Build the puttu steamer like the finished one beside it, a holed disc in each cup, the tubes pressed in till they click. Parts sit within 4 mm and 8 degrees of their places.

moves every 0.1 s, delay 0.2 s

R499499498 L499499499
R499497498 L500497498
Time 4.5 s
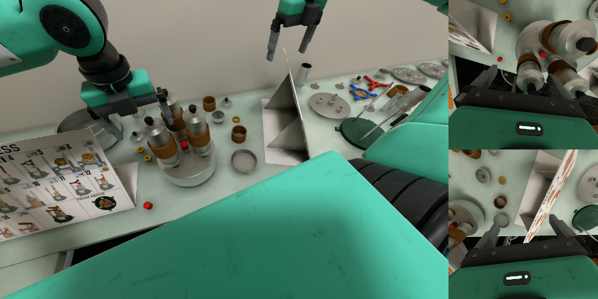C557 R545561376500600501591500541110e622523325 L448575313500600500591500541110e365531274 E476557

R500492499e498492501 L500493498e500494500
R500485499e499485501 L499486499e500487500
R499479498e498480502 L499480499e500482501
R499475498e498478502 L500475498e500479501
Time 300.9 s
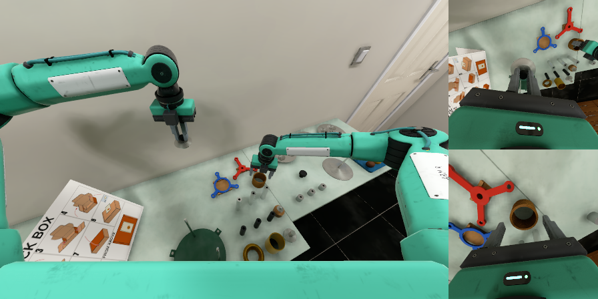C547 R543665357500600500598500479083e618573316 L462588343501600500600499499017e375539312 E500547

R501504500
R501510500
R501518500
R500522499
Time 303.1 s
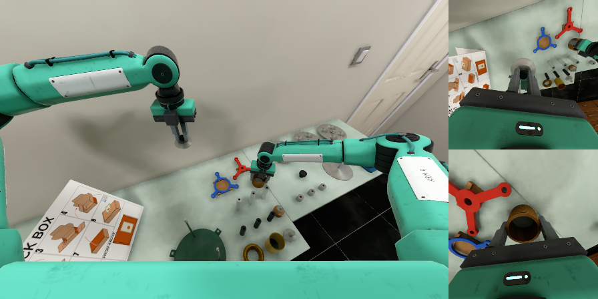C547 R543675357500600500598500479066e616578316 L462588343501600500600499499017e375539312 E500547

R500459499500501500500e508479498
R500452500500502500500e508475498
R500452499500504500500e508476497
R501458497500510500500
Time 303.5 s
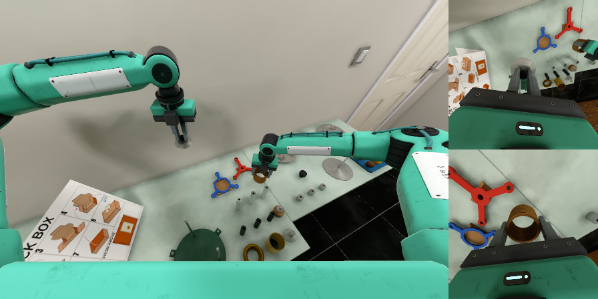C547 R543662358500600500598500478066e618573316 L462588343501600500600499499017e375539312 E500547

R502464495500516500500
R503468494499518500500
R504468493499518500500
R504468493500518499500e506484495 L497499499
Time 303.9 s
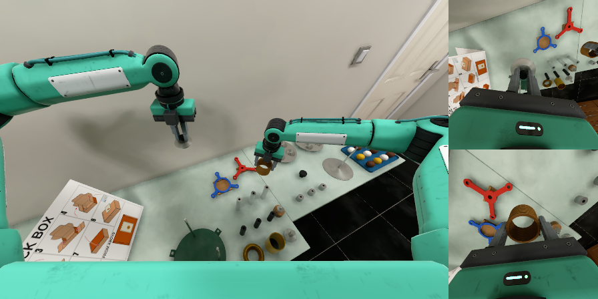C547 R544644356500600500592500461066e622563313 L462588343501600500600499499017e375539312 E500547

R504469493500518499500e504484496 L494499498
R504469492500518500500e506487494 L488499498501501500500
R504468492500518500500e507487493 L482499499
R504468492500518500500e505487494 L475498499
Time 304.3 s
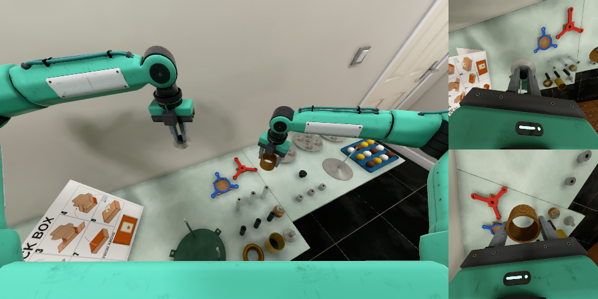C547 R546629353500600500575500434066e627556310 L459588343501600500600499498017e372540310 E500547

R504469491500518500500e504487494 L470499499
R504468491500518500500 L468499499
R504468491500518500500 L467499499500500501500
R505469492500518500500 L466499499
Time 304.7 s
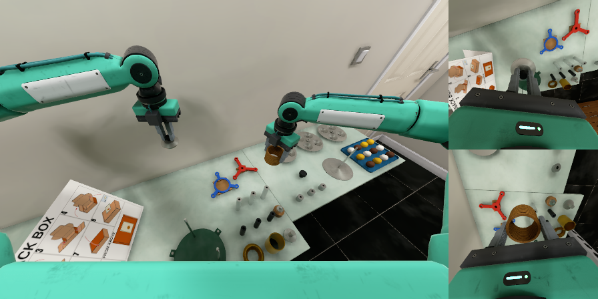C547 R548614350500600500554500416066e630549306 L447588343501600500600499498017e363542303 E500547

R505469492499518500500 L466499499
R505468491500517500500 L468498499
R505469491500517499500 L470498499
R505471492500517499500e502485494 L474499499e488502483
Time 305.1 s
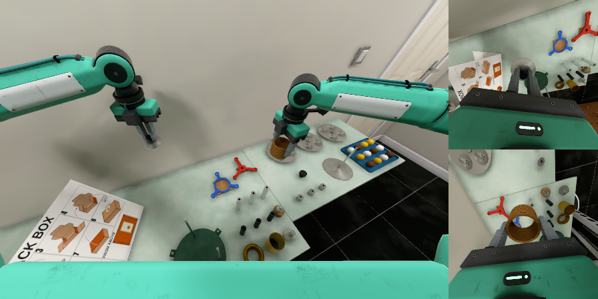C547 R550601346499600500529500404066e633544302 L432588343500600500600500498017e355545293 E500547

R504474493500515500500e502487494 L480499499
R503480494500511500500e501491496 L487499499
R502488496500507500500 L493499499
R501494498 L497499499
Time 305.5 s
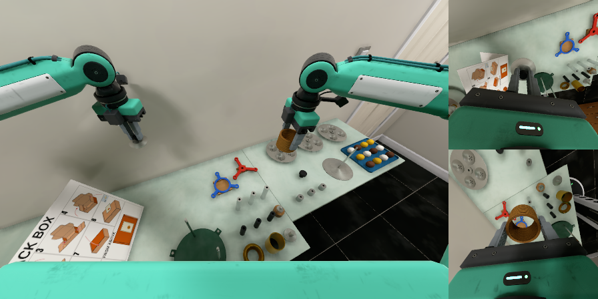C547 R552590344500600500508500400066e634539300 L423588343500600500600500498017e351546287 E500547

R501498499500501500500
hold
hold
hold
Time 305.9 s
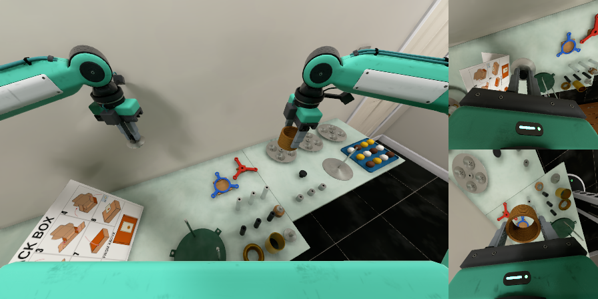C547 R552588343500600500503500400066e634538299 L422588343500600500600500498017e350546286 E500547

B498506503
B495516509
B492527515
B488537521
B485546526
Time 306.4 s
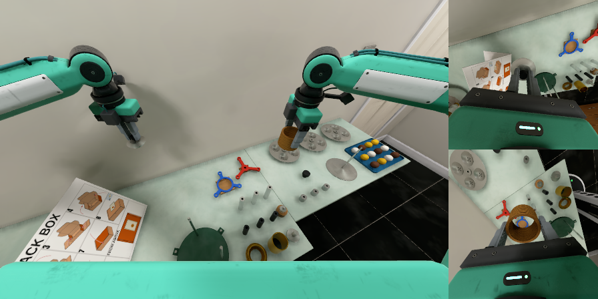C547 R551589343499600500503500400066e634538298 L421587343499600500600501498017e350546287 E500547

B483553530
B481557532
B480559534
B480560535
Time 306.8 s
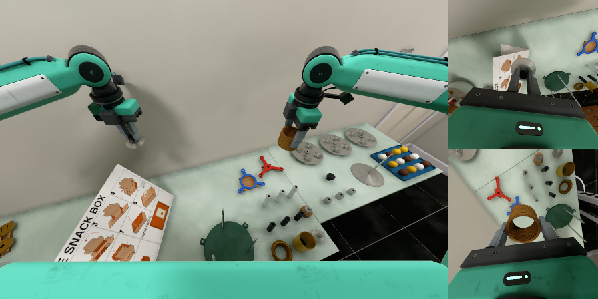C547 R552588343500600500504500400066e638538298 L422588343500600500600500498017e354546288 E500547

B480559534
B481556532
B483551529
B486544525
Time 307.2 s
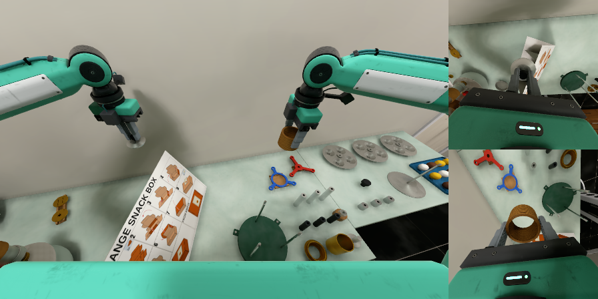C547 R552588343500600500504500400066e639538298 L422588343500600500600500498017e354546288 E500547

B489535520
B493524514
B496513508
B499506504
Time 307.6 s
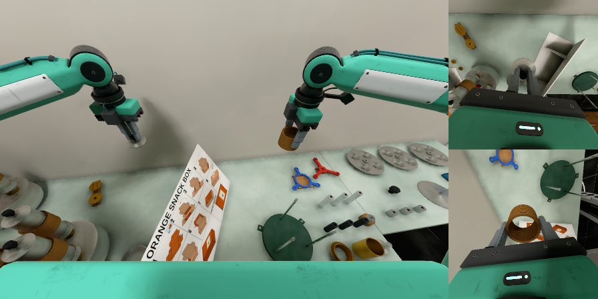C547 R553588344500600500504500400066e638538299 L423588343500600500600500498017e353546288 E500547

B500509505
B500520510
B499533517
B499543523
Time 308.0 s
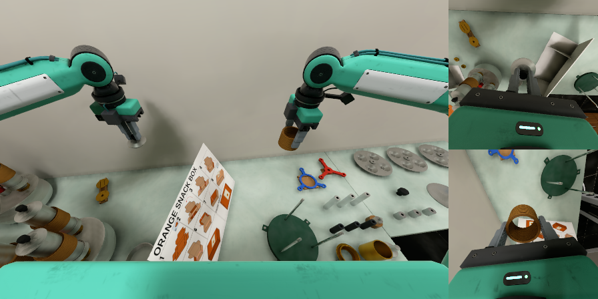C547 R552589343499600500503500400066e633538298 L422587343499600500600501498017e349546287 E500547

B499551527
B499557530
B499561532
B498563534
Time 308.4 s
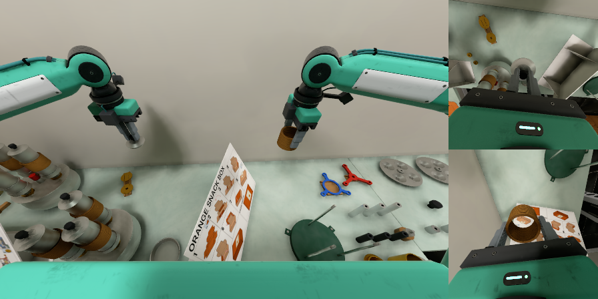C547 R551588343500600500504500400066e638538298 L422588343500600500600500498017e354546287 E500547

B498563534
B498561533
B499557531
B499550527
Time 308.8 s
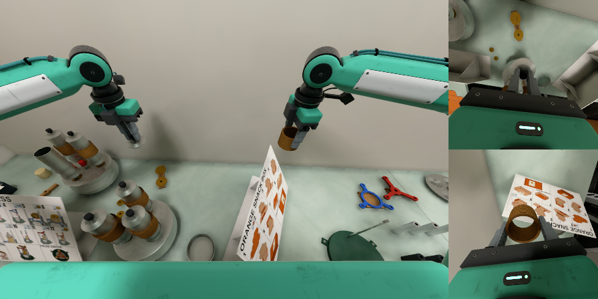C547 R552588343500600500504500400066e639538297 L422588343500600500600500498017e354546287 E500547

B499541523
B499532518
B500521511
B500509505
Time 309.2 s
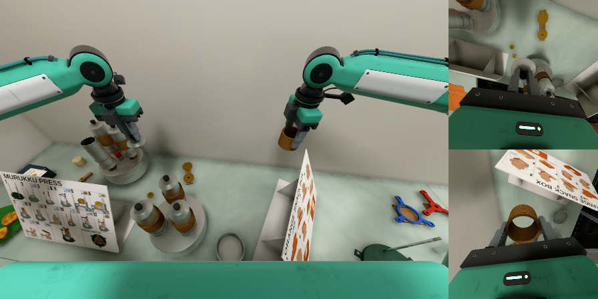C547 R553588343500600500504500400066e636538298 L423588343500600500600500498017e351546286 E500547

B501506504
B504513507
B507524512
B510535519
